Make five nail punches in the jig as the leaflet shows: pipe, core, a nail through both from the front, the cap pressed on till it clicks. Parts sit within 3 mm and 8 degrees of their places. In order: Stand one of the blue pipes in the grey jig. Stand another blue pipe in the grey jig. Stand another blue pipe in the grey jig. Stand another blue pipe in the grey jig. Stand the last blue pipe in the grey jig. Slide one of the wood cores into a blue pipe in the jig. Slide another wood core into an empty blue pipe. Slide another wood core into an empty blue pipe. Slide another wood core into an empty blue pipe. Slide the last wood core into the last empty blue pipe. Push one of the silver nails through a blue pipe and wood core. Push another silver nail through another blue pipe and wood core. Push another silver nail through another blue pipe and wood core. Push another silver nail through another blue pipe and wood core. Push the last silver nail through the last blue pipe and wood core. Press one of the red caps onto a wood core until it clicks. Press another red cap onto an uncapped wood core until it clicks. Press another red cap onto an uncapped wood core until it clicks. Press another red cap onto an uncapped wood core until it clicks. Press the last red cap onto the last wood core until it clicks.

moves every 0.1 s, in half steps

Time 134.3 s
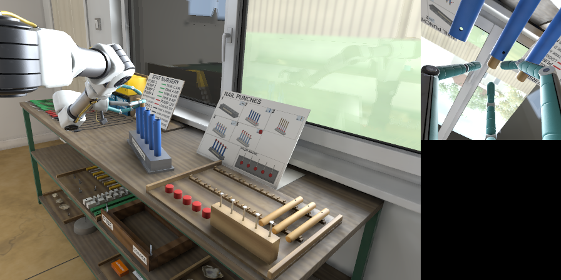C519 R429564568579506561439499580040t500473699i522513699m477513699e432518469

hold
hold
R478492484
R462484470
R448454461e489472505
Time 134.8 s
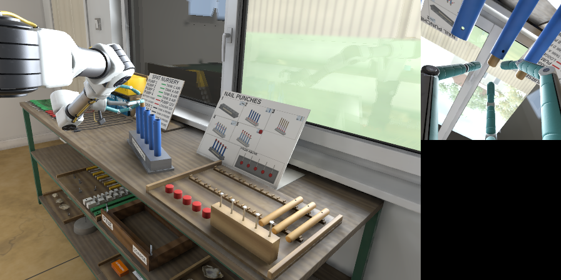C519 R426563566579506561439499579040t500473699i522513699m477513700e431518469

R452422465e495452506
R465396475e504438505
R481388485e511436503
R493400492e515444500
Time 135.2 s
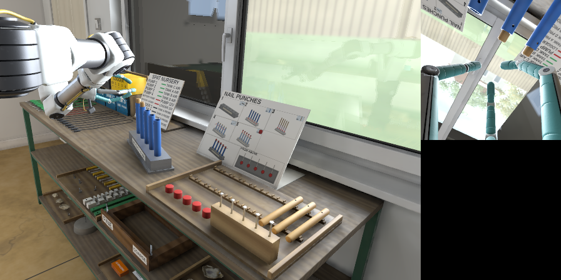C519 R420549562579506561439499579040t500473699i522513699m477513700e432509470

R497420497e510456499
R497450497e506474498
Re500488500
R498490499
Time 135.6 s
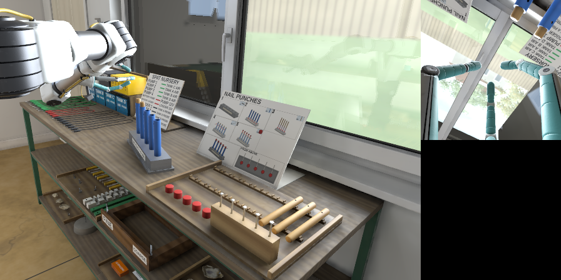C519 R420540562579506561439499579040t500473699i522513699m477513700e434503470

hold
hold
hold
B497498500
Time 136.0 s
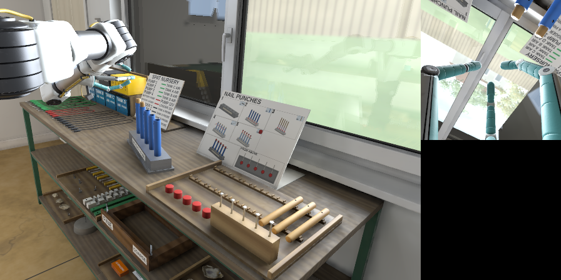C519 R420539562579506561439499580040t500473699i522513699m477513700e433503470

B488491499
B475481497
B464472495
B458467495
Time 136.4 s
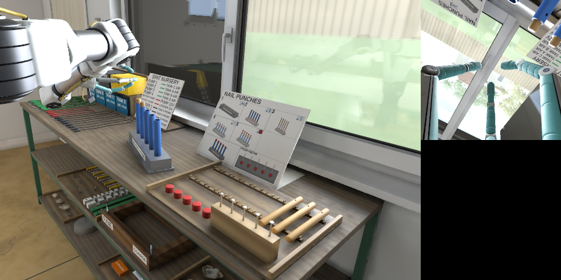C519 R427539548580506560440499580040t500473699i522513699m477513700e440502459

B456466495
B459469495
B467476496
B478485497
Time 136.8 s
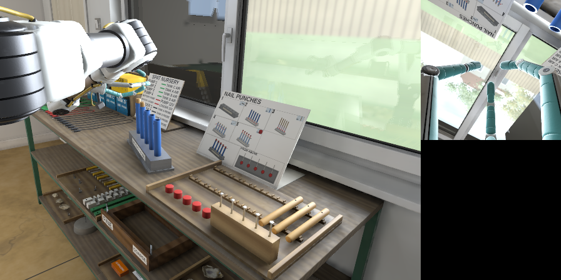C519 R442539529581506559441498581040t500473699i522513699m477513700e451503439

hold
hold
hold
hold
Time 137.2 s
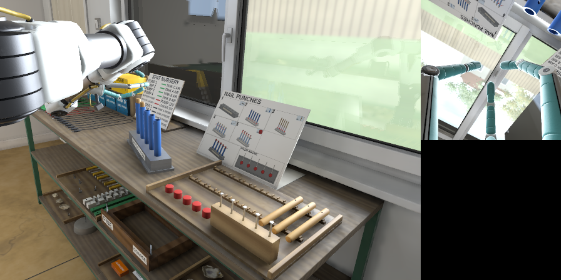C519 R440540529581506559441499581040t500473699i522513699m477513700e451503437

hold
hold
hold
hold
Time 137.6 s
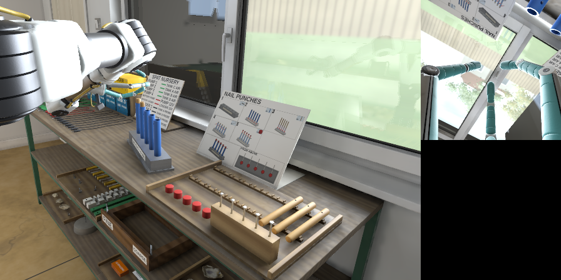C519 R441539529581506559441499581040t500473699i522513699m477513700e452503436

hold
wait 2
R503498497498502501500
R515502495496504501500
R534506494491506505500
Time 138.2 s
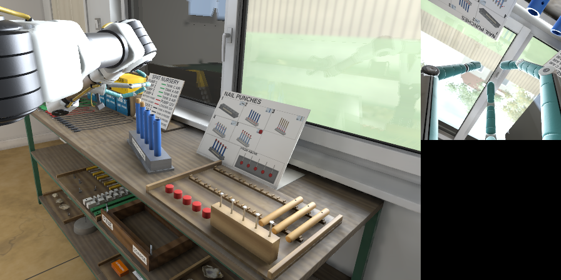C519 R442539529581507558442499581040t500473699i522513699m477513700e453503436

R554512492485510507500
R576514487478514511500
R595518481473518515500
R613522474468520518500e575506479
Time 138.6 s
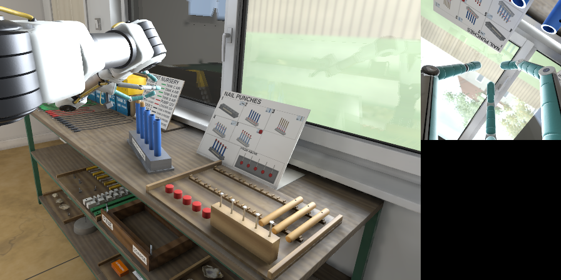C519 R453543527584517551448505585040t500473699i522513699m477513700e460502435

R627526465463522522500e587510471
R638530458460522527500e594508465
R645530447457522532500e602510456
R650528437457520536500e609506446
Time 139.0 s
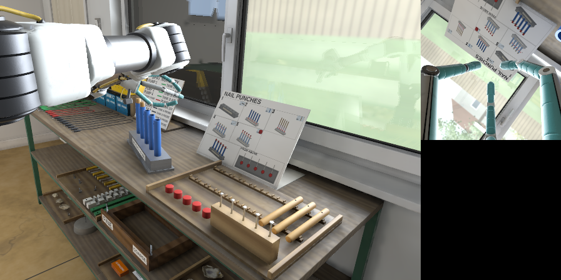C519 R476549520586538534457517588040t500473699i522513699m477513700e475503429

R653526426456518541500e616506433
R655522417457514544500e617504424
R650516408460510548500e616506414
R645508401465508550500e614506402
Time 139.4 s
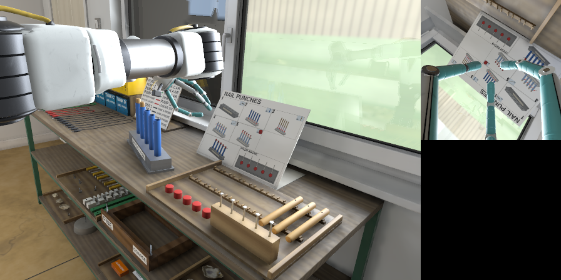C519 R501556506575564515459529586040t500473699i522513699m477513700e495504417

R637500393470504553500e610504395
R630494385475502554500e605504384
R621490375479500555500
R610488366483498553500
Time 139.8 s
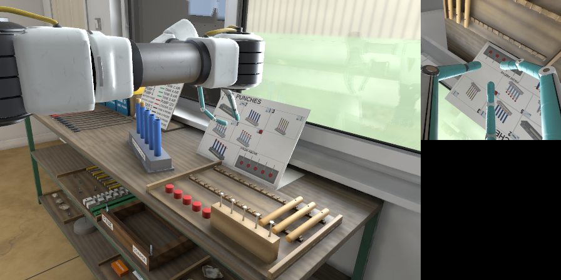C519 R519557490556583503452529583040t500473699i522513699m477513700e513504399

R596486362487496552500
R583482362492494549500
R570476368495494545500
R557470372500492542500
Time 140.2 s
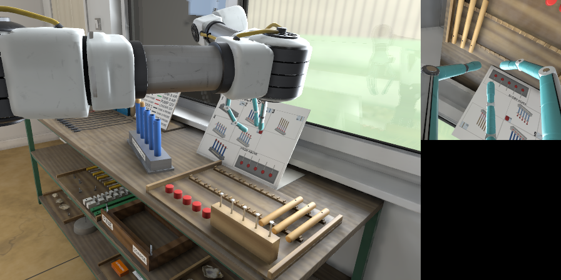C519 R535556465527596498442518579040t500473699i522513699m477513700e525504376

R547466379504492541500
R536464386507492536500
R529462397507492531500
R522464408508490527500
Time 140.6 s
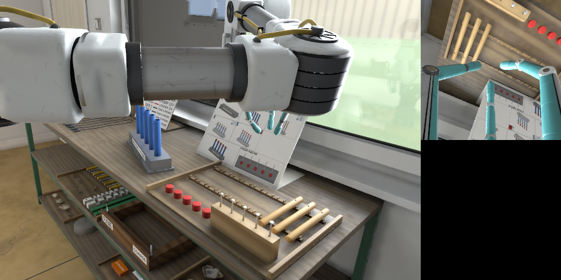C519 R541551446506600502436503577040t500473699i522513699m477513700e530503356

R517466418509492522500
R512468429510492518500
R508472443509494514500
R504478457505496511500
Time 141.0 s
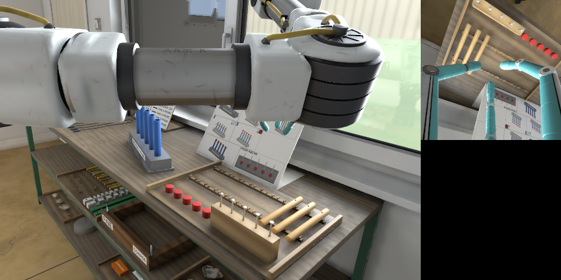C519 R543546434495600507433491573040t500473699i522513699m477513700e531502342

R499484471504496507500
hold
R498494492
hold
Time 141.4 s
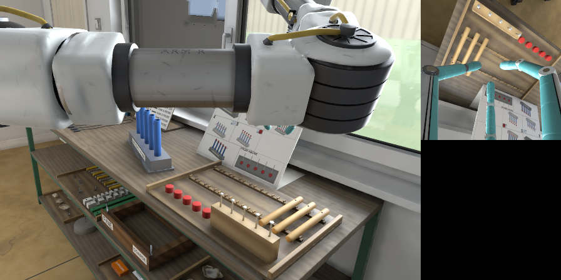C519 R543545431492599509432488572040t500473699i522513699m477513700e531502338

hold
hold
R506518506m501499500
R518540518t500502500i497498500m504498499
R533570532t500511497i486492496m515492495
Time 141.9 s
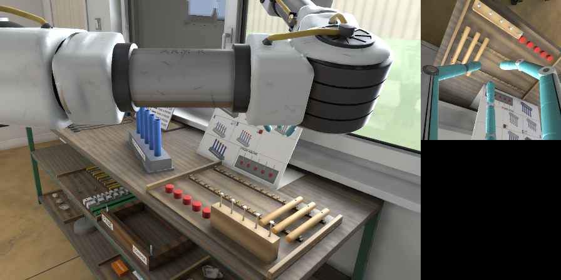C519 R544547432492599509432488572038t500474699i522513699m478512700e531503339

R544588541t500501500i498499500m503499499
R550604547t500498501i503502501m496502501
R553610551t500495502
R554614553
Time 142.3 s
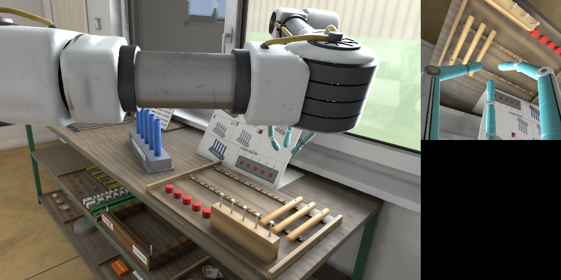C519 R552563440491599509432488572035t500476699i520512699m480512699e531505346

R556616552
R556616552
R556614552
R553610549499502498500
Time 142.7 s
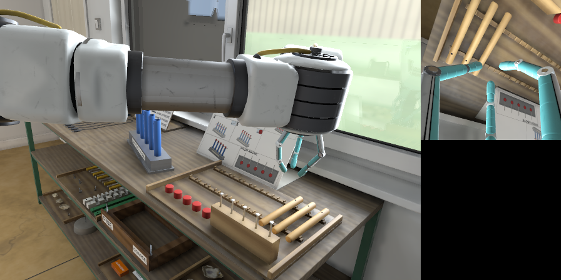C519 R562583449491599509432487572036t500475699i521512699m479512699e530510357

R547602544
R538582536
R527562527501500498500
R515536514
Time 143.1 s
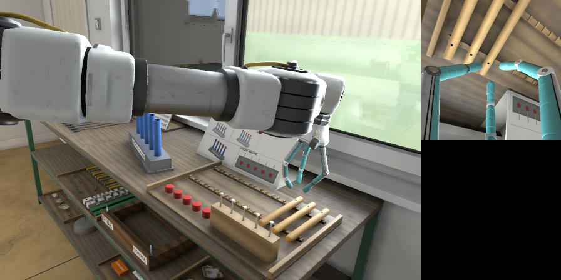C519 R569598455490599508432488573036t500475699i521512699m479512699e526516371

R506516506
hold
hold
hold
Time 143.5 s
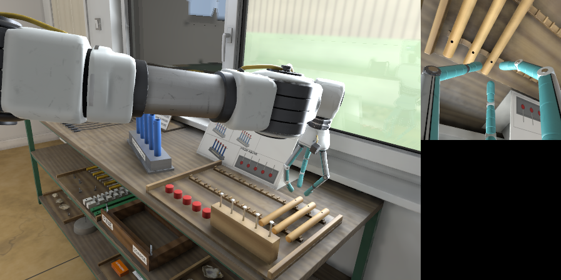C519 R571601457491599508432488572036t500475699i521512699m479512699e525517373

R494520502
R494542506502500499500
R492556507e488520529
R494550506
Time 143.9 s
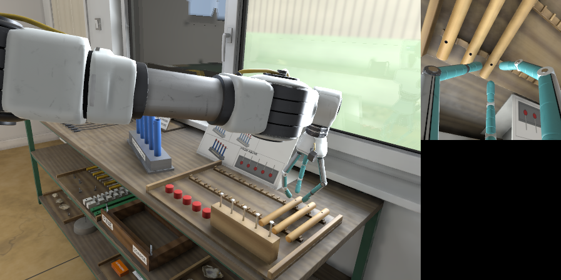C519 R570606458491599509432488572036t500475699i521512699m479512699e525519375

R492532502
R494514500
hold
hold
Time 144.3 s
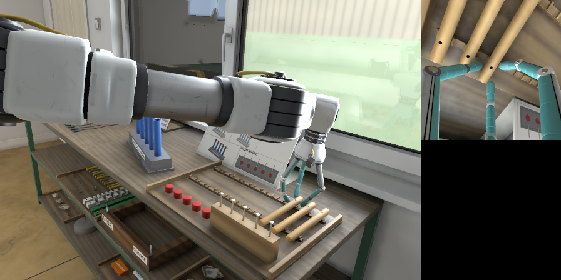C519 R570611458491599509432487572036t500475699i521512699m479512699e524520376

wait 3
R497494497
hold
hold
Rt500505500i496498500m504498500
Rt500511500i491495500m509495500
Rt500511500i491495500m509495500
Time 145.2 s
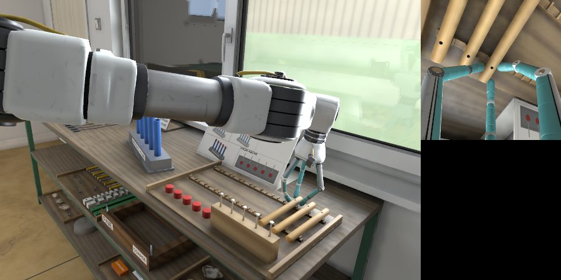C519 R570611458491599509432488572025t500481700i515510700m484510699e524520376

Rt500508497i490494496m510494496
Rt500519492i478486489m522486489
Rt500530485i466478480m534478480
R497482497t500530487m529479483
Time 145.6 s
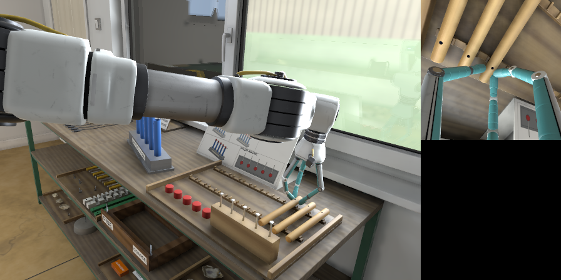C519 R570611458491599509432488572012t500484697i504509695m496509695e524520376

R495458497t500532487i472477484m528478484
R483432505501500498500
R460412519502502493500i473477483
R433408533503504489500t500530488
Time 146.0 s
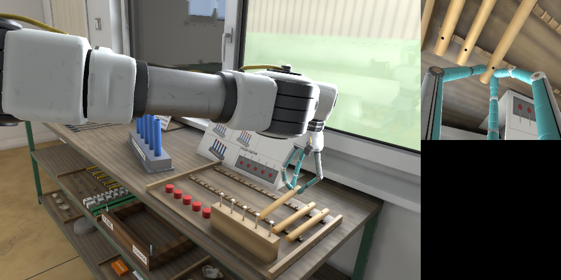C519 R567601460494599510432489573011t500485697i503510696m496510696e526517373

R410412546504506486500m527477483
R394424556505508484500
R383434563507508483500
R380438566507508483500e494486523
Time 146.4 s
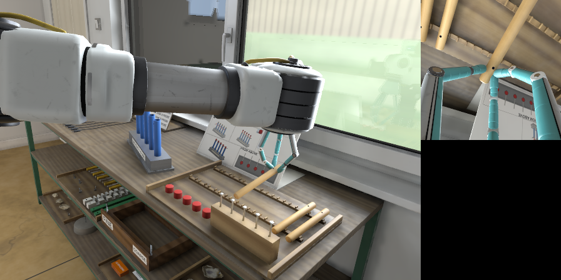C519 R551589469504599513434493575011t500485697i503510696m496510696e527514369

R380440566507508483500
R380440566507508483500
R380442566507508483500
R380442566509508483500
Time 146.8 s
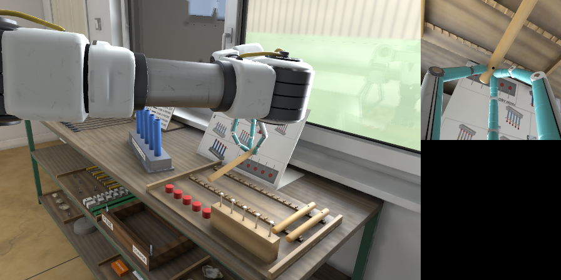C519 R533579481514598517437496578011t500485697i503510696m496510696e525512375

R380442566509508483500
R380442566509508483500
R380440566509508483500e459488584
R380442566509508481500e452484588
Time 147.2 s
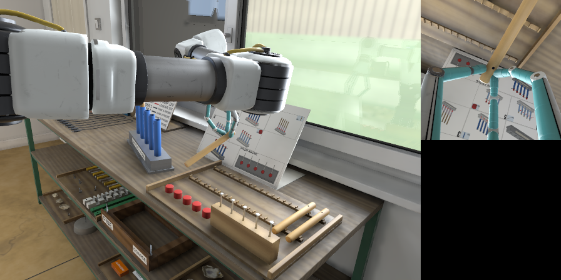C519 R514570492525595521441498581011t500485697i503510696m496510696e520512387

R380442566509508481500
R380442566509508481500
R380442566509508483500
R379444564509508483500
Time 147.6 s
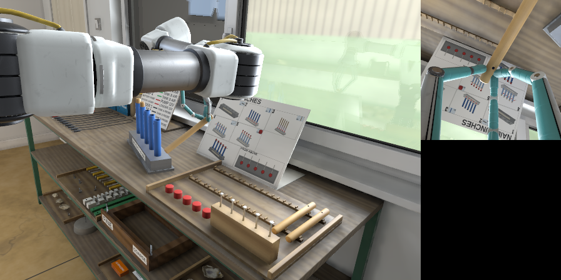C519 R496561504536590524445500583011t500485697i503510696m496510696e510509402

R379444564511508482500
R382442565511508482500e406474589
R380442566511508482500e399468585
R382442565511508482500
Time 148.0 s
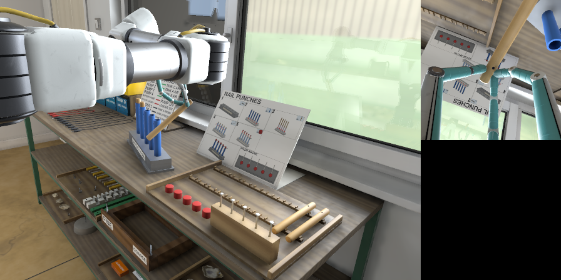C519 R477552515546585527449501586011t500485697i503510696m496510696e495505417

R379442564511506480500
R382442565511506482500
R382444565511506482500
R384444565511508482500
